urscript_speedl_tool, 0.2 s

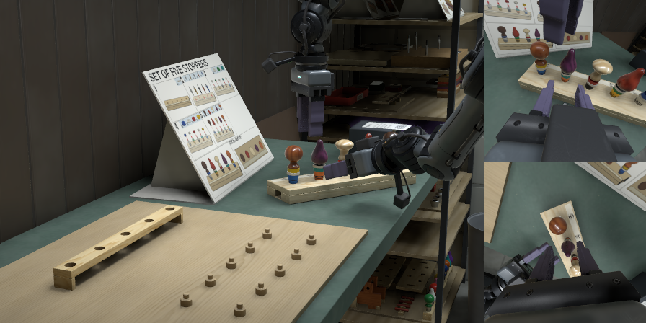R 139 295 1524, 0 100 0, -32 0 95, 44. L 196 376 1488, -58 36 73, 78 0 62, 43. Base. Camera 439, 0 23 97, 100 1 0

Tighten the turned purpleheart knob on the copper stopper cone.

speedl(in_tool([-0.021, 0.001, 0.001, 0.00, 0.00, -2.01]), a=5) # right
rq_move(136) # right
speedl(in_tool([0.000, 0.000, 0.000, 0.00, 0.00, 0.00]), a=5) # left
rq_move(138) # left
set_base([0.000, 0.000, 0.00])
